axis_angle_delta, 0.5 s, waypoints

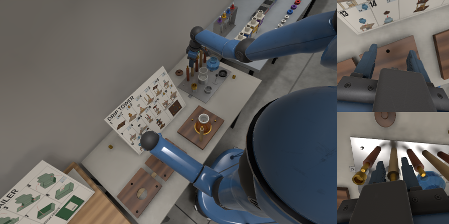R 647 -343 123, 13 4 -99, 27 -96 0, 34. L 485 202 131, 30 -17 -94, -50 -87 0, 61. Base. Camera 144 336 988, 40 -31 -86, -76 -63 -12

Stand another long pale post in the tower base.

right position: 0.1 0.0 0.0; gripper: 0.0
left position: 0.0 0.0 0.0
base: 0.0 0.0 0.0
